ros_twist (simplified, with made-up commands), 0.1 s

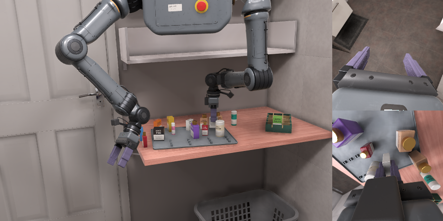R 310 -92 78, 0 0 -100, 100 -2 0, 18. L -204 271 53, -59 33 -74, 70 67 -26, 94. Base. Camera -1236 -111 536, 95 17 -25, 16 -99 -4

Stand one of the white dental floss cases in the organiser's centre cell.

right_twist: {linear: {x: 0.079, y: -0.213, z: 0.040}, angular: {x: -0.07, y: -0.04, z: -0.08}}
right_gripper: {position: 0.016}
left_twist: {linear: {x: 0.000, y: 0.000, z: 0.000}, angular: {x: 0.00, y: 0.00, z: 0.00}}
left_gripper: {position: 0.094}
cmd_vel: {linear: {x: 0.000, y: 0.000}, angular: {z: 0.00}}
